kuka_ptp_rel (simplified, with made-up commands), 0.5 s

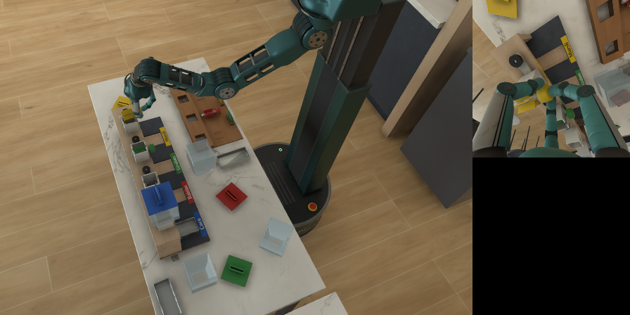R joints 8 49 71 -28 -91 -138, 642 -130 215, 2 2 -100, -53 85 0, 16, tips 0 -22 152, 3 2 143, -20 11 152. Torso joints 644. Base. Camera 747 850 1347, -26 -49 -83, -92 38 6

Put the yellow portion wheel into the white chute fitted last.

PTP_REL {A1 0.14, A2 -1.92, A3 1.50, A4 0.25, A5 1.55, A6 0.78}
GRIP(0.6)
SET_middle({middle_x -0.1, middle_y -0.9, middle_z 0.1})
